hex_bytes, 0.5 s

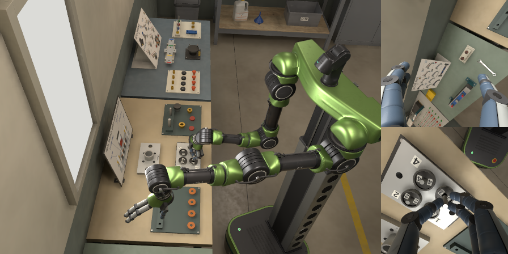R 86 1629 1297, 0 100 0, 68 0 -73, 8, tips 0 -10 146, 12 18 147, -12 11 148. L -118 1209 670, -47 87 -14, 81 49 32, 126, tips 0 75 145, 12 -74 147, -12 -74 147. Base. Camera 2561, 3 73 68, 100 -4 0

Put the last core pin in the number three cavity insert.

8117F68437A47EE800FFF800800800800800800800800800800800800800800800000800800800800800800800800800800800800
